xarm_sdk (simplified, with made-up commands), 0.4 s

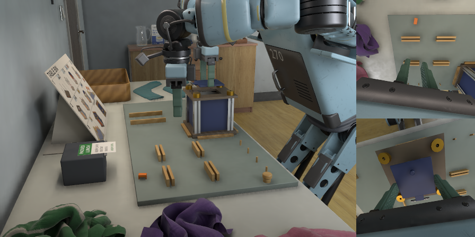R 393 5 196, 0 -1 -100, 0 100 -1, 83. L 556 317 196, 0 0 -100, -23 -97 0, 26. Base. Camera 705 1114 449, -17 -93 -32, -98 19 -2
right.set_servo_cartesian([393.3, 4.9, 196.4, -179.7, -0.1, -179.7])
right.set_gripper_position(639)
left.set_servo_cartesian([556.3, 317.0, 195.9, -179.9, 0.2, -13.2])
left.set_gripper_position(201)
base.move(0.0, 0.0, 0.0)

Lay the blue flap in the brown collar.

right.set_servo_cartesian([393.9, 6.2, 188.3, -179.8, 0.0, -179.8])
right.set_gripper_position(570)
left.set_servo_cartesian([556.5, 316.3, 196.0, -179.9, 0.2, -13.2])
base.move(-0.1, -0.1, 0.0)
